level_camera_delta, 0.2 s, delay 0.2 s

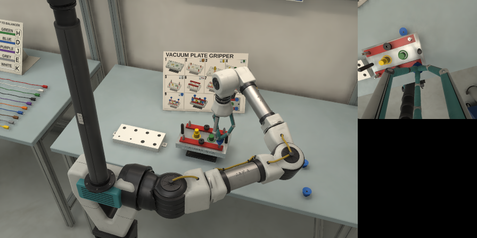R 147 1085 1046, 0 100 0, 42 0 -91, 0, tips 0 -4 199, 4 3 199, -5 3 199. Base. Camera 1246, -2 68 73, 100 2 0

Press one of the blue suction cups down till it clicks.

R500510500500500500549t500528486i464479479m534479480 B500500500
